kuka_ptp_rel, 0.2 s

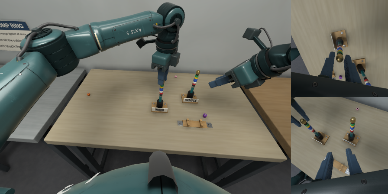R joints 99 69 -91 122 -92 58 15, 468 -199 202, 46 40 -79, 66 -75 0, 30. L joints 93 5 -84 68 -89 97 129, 510 -22 168, 0 0 -100, 91 -41 0, 22. Torso joints 403. Base. Head 5 45. Camera 110 7 473, 70 6 -71, 9 -100 0

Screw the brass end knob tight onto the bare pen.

L: PTP_REL {A1 -0.02, A2 0.00, A3 0.01, A4 0.00, A5 -0.02, A6 -0.02, A7 0.28}
L: GRIP(0.5)
